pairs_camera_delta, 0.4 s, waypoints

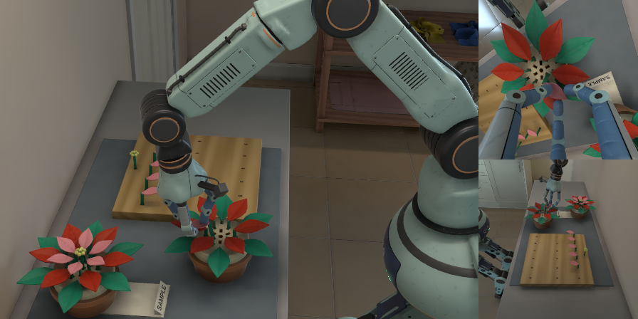R -87 120 1246, 17 76 63, -87 41 -26, 22, tips 0 -19 147, 16 10 146, -17 10 147. Base. Camera 976, 2 -81 -59

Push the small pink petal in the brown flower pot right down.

position x=+8 y=-1 z=+5 rotation rx=+0.0 ry=-0.3 rz=-0.1 thumb thumb_x=+0 thumb_y=+0 thumb_z=+0 index index_x=+0 index_y=+0 index_z=+0 middle middle_x=+0 middle_y=+0 middle_z=+0 | base forward=-1 left=+0 turn_left=+0.0
